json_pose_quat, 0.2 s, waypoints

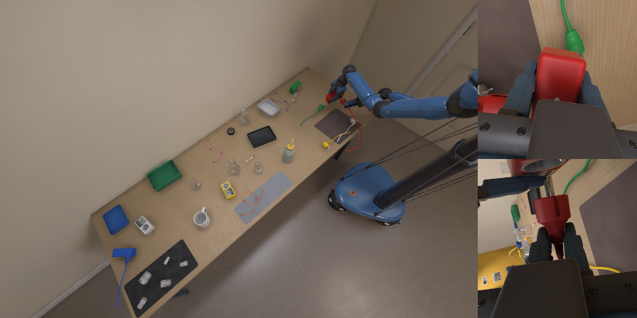R 532 55 165, 61 66 -44, -13 -46 -88, 19. L 644 66 168, 12 9 -99, 93 -35 8, 49. Base. Camera 159 1190 1257, 43 -24 -87, -62 -78 -9
{"right": {"position": [0.532, 0.055, 0.165], "rotation": [0.469, -0.819, 0.218, -0.247], "gripper": 0.019}, "left": {"position": [0.644, 0.066, 0.168], "rotation": [0.003, -0.819, -0.568, -0.077], "gripper": 0.049}, "base": [0.000, 0.000, 0.000]}

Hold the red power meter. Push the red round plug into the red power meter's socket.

{"right": {"position": [0.532, 0.055, 0.166], "gripper": 0.000}, "left": {"position": [0.643, 0.066, 0.169], "gripper": 0.039}}
